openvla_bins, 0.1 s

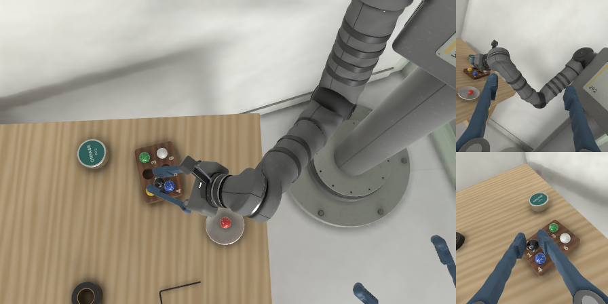R -148 63 888, -79 -5 61, 27 -92 27, 21. L 261 177 636, -53 -80 27, 78 -59 -22, 124. Camera 970, 0 -23 -97

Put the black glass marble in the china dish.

137 135 127 126 124 115 24 128 128 128 128 128 128 255
